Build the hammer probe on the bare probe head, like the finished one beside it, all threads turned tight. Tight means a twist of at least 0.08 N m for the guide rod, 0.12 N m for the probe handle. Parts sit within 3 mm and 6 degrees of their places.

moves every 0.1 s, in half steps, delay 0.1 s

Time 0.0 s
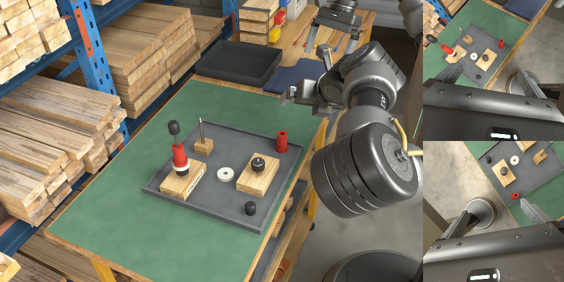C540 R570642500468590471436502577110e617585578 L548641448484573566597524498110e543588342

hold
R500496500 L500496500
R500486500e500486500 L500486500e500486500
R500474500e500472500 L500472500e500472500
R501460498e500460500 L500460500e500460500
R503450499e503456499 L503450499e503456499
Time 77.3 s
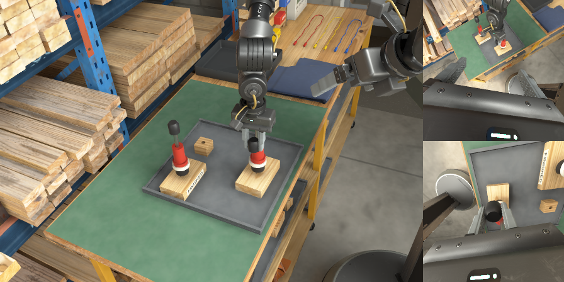C540 R518687467500600500406500535033e531589518 L554602407459573554590524537110e591550308

R514436546500460500500
R514436546500460500500
R513442543501464498500
R510452537501468498500
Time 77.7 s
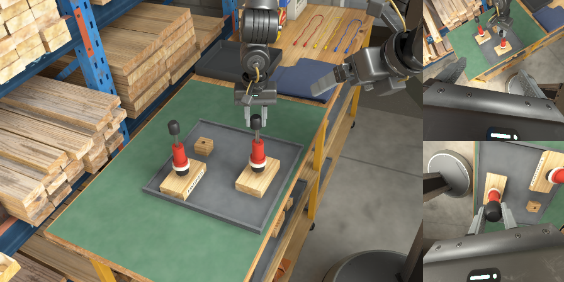C540 R520674476500600500400500508033e535578528 L554602407459573554590524537110e591550308

R507476526500472500500
R504500517500474500500
R501526506500480500500
R499540502500486500500
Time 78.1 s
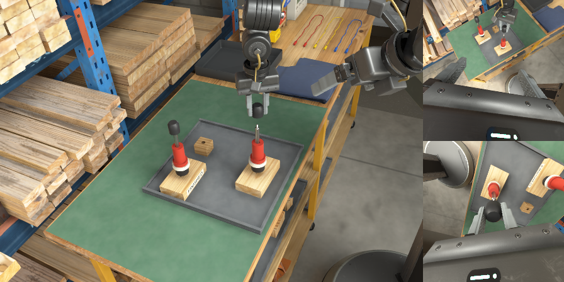C540 R522670481500600500401500488033e538573533 L554602407459573554590524537110e591550308

R500538500500492500500
R500526500e494512494
R500514500
hold
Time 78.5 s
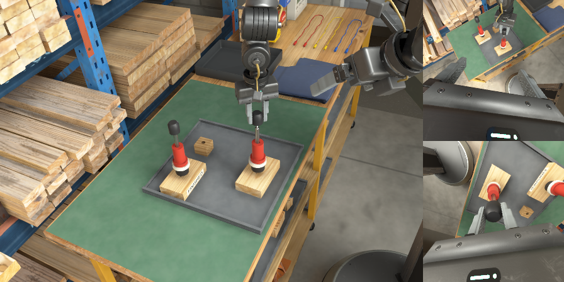C540 R521677481500600500402500483033e537578533 L553602407459573554590524537110e591550308

hold
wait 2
R500500500
R500504500
R503506499
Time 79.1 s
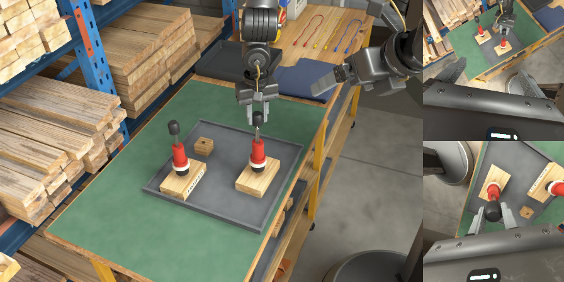C540 R521677481500600500401500483033e537578532 L554602407459573554590524537110e591550308

R503508499
R500510500
R499512502
R499512502
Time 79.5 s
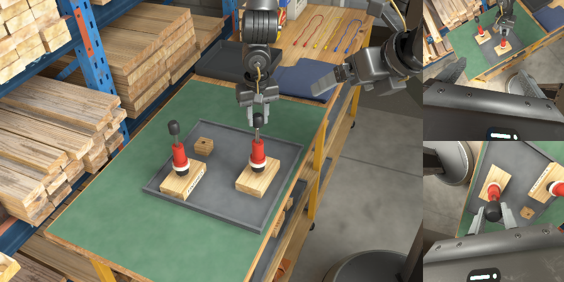C540 R522679481500600500401500483033e536579532 L554602407459573554590524537110e591550308

R500500500
hold
R497500501
hold
